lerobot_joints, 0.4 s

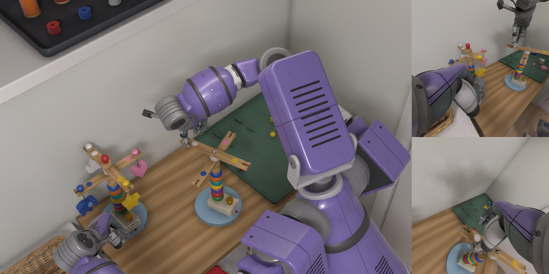R joints 146 2 -114 80 107 -108 144, 494 -29 293, 0 0 -100, 19 -98 0, 48, tips 15 15 124, 23 76 125, 6 79 125, -10 40 66. L joints 97 86 -62 98 127 -73 -9, 423 323 267, -25 -43 -87, -87 50 0, 0, tips 21 -44 81, 17 -48 125, 6 -44 74, -10 -40 66. Torso joints 460. Base. Camera -219 680 1344, 47 -50 -72, -77 -63 -6
{"right_j1.pos": 146.4, "right_j2.pos": 2.4, "right_j3.pos": -114.3, "right_j4.pos": 79.7, "right_j5.pos": 107.0, "right_j6.pos": -108.2, "right_j7.pos": 143.6, "right_grip.pos": 50, "right_thumb_x.pos": 14.9, "right_thumb_y.pos": 14.9, "right_thumb_z.pos": 124.3, "right_index_x.pos": 23.3, "right_index_y.pos": 75.7, "right_index_z.pos": 125.2, "right_middle_x.pos": 6.1, "right_middle_y.pos": 79.3, "right_middle_z.pos": 125.2, "right_ring_x.pos": -9.9, "right_ring_y.pos": 40.4, "right_ring_z.pos": 65.6, "left_j1.pos": 97.2, "left_j2.pos": 85.7, "left_j3.pos": -62.4, "left_j4.pos": 98.2, "left_j5.pos": 126.6, "left_j6.pos": -72.9, "left_j7.pos": -9.1, "left_grip.pos": 0, "left_thumb_x.pos": 21.1, "left_thumb_y.pos": -43.8, "left_thumb_z.pos": 80.7, "left_index_x.pos": 17.1, "left_index_y.pos": -48.2, "left_index_z.pos": 124.6, "left_middle_x.pos": 6.1, "left_middle_y.pos": -43.9, "left_middle_z.pos": 74.3, "left_ring_x.pos": -10.2, "left_ring_y.pos": -40.3, "left_ring_z.pos": 66.1, "t1.pos": 460.5, "forward.pos": 0.0, "left.pos": 0.0, "turn_left.pos": 0.0}

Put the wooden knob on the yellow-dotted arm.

{"right_j1.pos": 143.9, "right_j2.pos": -0.4, "right_j3.pos": -115.0, "right_j4.pos": 76.3, "right_j5.pos": 106.3, "right_j6.pos": -107.4, "right_j7.pos": 145.1, "right_grip.pos": 40, "right_thumb_x.pos": 15.5, "right_thumb_y.pos": 23.0, "right_thumb_z.pos": 123.8, "right_index_x.pos": 23.3, "right_index_y.pos": 72.0, "right_index_z.pos": 125.2, "right_middle_x.pos": 6.1, "right_middle_y.pos": 72.4, "right_middle_z.pos": 124.6, "right_ring_x.pos": -9.9, "right_ring_y.pos": 40.4, "right_ring_z.pos": 65.7, "left_j1.pos": 97.1, "left_j2.pos": 85.7, "left_j3.pos": -62.4, "left_j4.pos": 98.2, "left_j5.pos": 126.7, "left_j6.pos": -72.9, "left_j7.pos": -9.2, "left_grip.pos": 0, "left_thumb_x.pos": 21.0, "left_thumb_y.pos": -43.7, "left_thumb_z.pos": 80.7, "left_index_x.pos": 17.0, "left_index_y.pos": -48.0, "left_index_z.pos": 124.8, "left_middle_x.pos": 6.1, "left_middle_y.pos": -43.9, "left_middle_z.pos": 74.2, "left_ring_x.pos": -10.2, "left_ring_y.pos": -40.3, "left_ring_z.pos": 66.0, "t1.pos": 460.5, "forward.pos": -0.1, "left.pos": -0.1, "turn_left.pos": 0.0}
